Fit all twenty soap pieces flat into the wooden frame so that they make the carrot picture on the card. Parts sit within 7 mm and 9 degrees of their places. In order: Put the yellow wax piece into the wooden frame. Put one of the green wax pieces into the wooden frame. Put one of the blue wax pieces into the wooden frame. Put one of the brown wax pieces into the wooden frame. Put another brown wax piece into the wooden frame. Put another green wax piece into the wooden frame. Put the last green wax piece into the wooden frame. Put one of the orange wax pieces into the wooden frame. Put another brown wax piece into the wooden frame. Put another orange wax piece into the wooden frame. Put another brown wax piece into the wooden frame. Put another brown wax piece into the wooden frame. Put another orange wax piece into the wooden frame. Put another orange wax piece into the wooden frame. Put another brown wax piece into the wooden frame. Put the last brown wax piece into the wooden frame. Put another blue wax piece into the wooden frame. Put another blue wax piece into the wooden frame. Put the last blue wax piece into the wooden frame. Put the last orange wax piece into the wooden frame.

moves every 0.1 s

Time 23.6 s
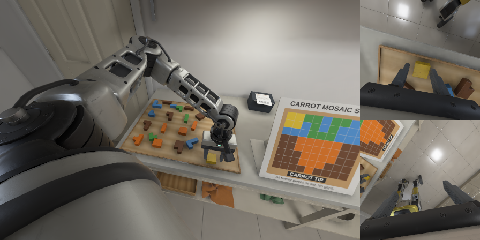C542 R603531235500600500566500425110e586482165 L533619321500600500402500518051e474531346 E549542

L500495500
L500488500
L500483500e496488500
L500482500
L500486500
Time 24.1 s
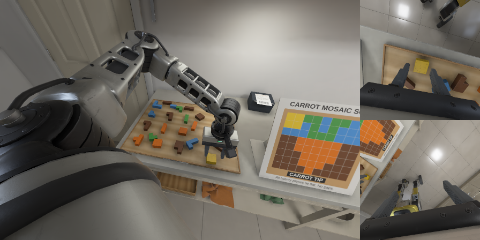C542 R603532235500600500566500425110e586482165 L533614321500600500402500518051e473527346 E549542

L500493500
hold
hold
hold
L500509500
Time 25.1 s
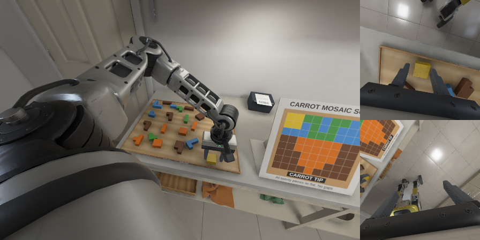C542 R603532235500600500566500425110e586482165 L533620321500600500402500518051e475531346 E549542

hold
hold
L500500500500500500460
L500500500500500500460
L500500500500500500460
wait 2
L500500500500500500460
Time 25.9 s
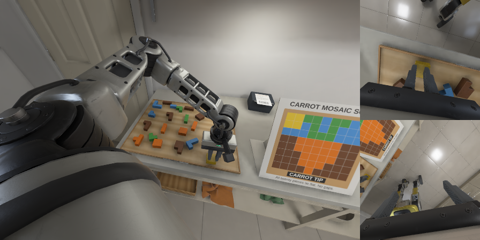C542 R603532235500600500566500425110e586482165 L533620321500600500402500518011e475531346 E549542

L500500500500500500482
hold
hold
hold
L500500500500500500540
L500500500500500500540
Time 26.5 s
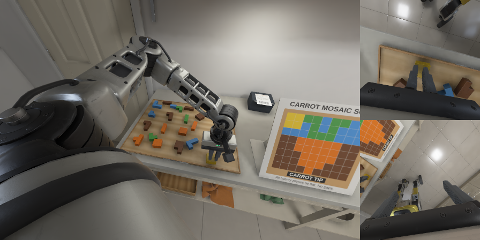C542 R603532235500600500566500425110e586482165 L533620321500600500402500518028e475531346 E549542

L500500500500500500538
hold
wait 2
L500496500
L500488500
L500482500
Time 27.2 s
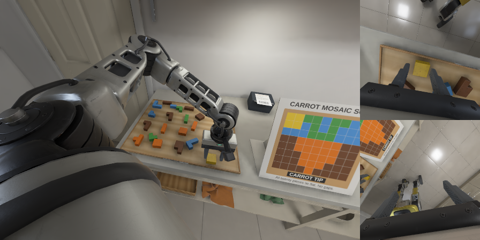C542 R603532235500600500566500425110e586482165 L533617321500600500402500518050e474530346 E549542

L500481500
L501486500
L500494500
L500499500
hold
hold
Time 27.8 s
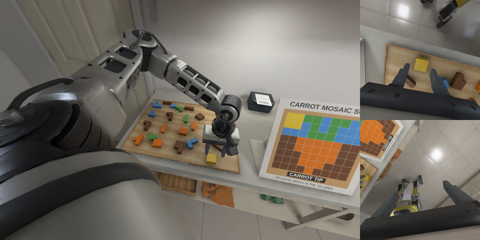C542 R603532235500600500566500425110e586482165 L533611321500600500402500518050e472527346 E549542

L500509500
L500518500
L500520500
L500515500e504505500
L500509500e502502500
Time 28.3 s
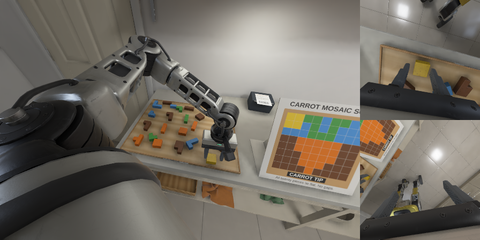C542 R603532235500600500566500425110e586482165 L533619321500600500402500518050e474530346 E549542

Le501499500
hold
hold
L500500500500500500460
L500500500500500500460
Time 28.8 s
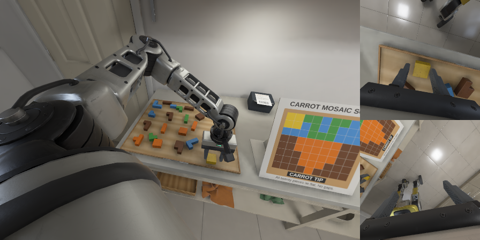C542 R603532235500600500566500425110e586482165 L533619321500600500402500518036e475530346 E549542

L500500500500500500464
hold
hold
hold
L500500500500500500540
L500500500500500500540
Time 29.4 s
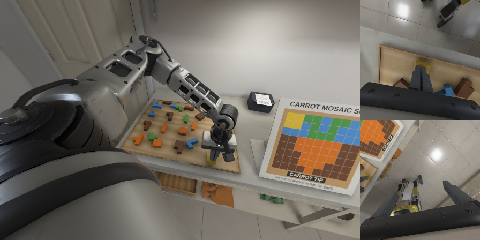C542 R603532235500600500566500425110e586482165 L533619321500600500402500518019e475530346 E549542

L500500500500500500540
L500500500500500500516
hold
hold
L500495500
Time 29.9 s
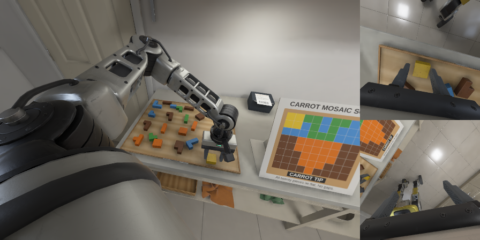C542 R603532235500600500566500425110e586482165 L533619321500600500402500518050e475530346 E549542

L500488500
L500483500
L500482500
L500486499
L500493500
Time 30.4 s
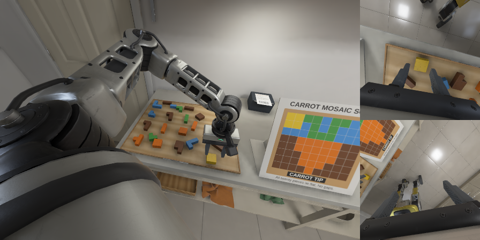C542 R603532235500600500566500425110e586482165 L533611321500600500402500518050e473527346 E549542

hold
hold
hold
L500510500
L500518500
L500519500
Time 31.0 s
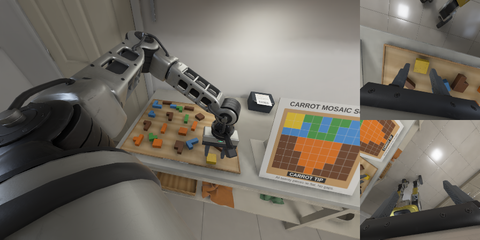C542 R603532235500600500566500425110e586482165 L533615321500600500402500518050e473528346 E549542

L500516500
L500509499
L500503500
hold
hold
L499500500500500500460
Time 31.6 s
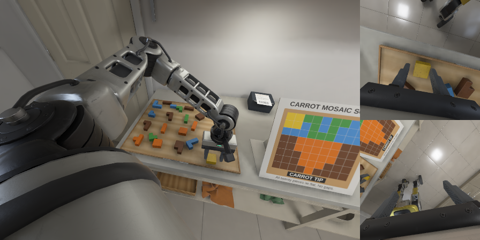C542 R603532235500600500566500425110e586482165 L533619321500600500402500518050e475531346 E549542

L499500500500500500460
L500500500500500500471
hold
hold
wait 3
L500500500500500500540
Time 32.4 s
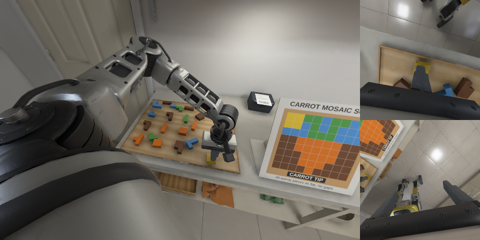C542 R603532235500600500566500425110e586482165 L533619321500600500402500518000e475531346 E549542

L500500500500500500540
L500500500500500500540
L500500500500500500519
hold
hold
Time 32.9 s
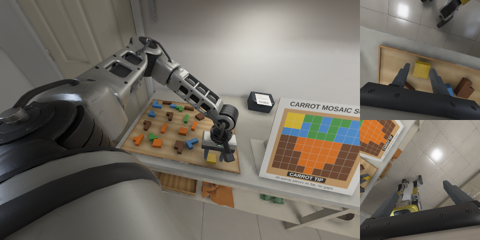C542 R603532235500600500566500425110e586482165 L533619321500600500402500518050e475531346 E549542

L500496500
L500488500
L500482500
L500481500
L500486500
